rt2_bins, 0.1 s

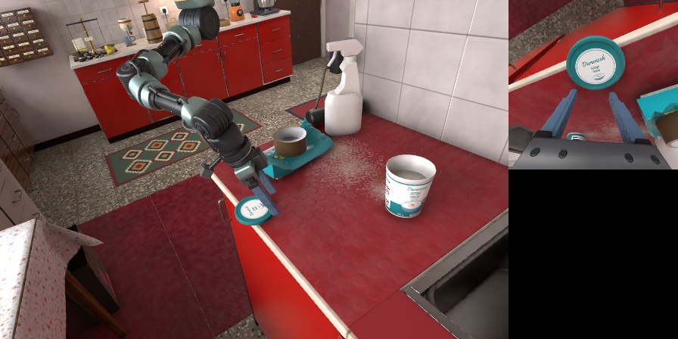R 469 283 30, -14 35 -93, -95 -30 3, 61. Camera 978 443 492, -77 -29 -57, -26 96 -14

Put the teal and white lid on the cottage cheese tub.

0 129 127 132 132 139 119 70
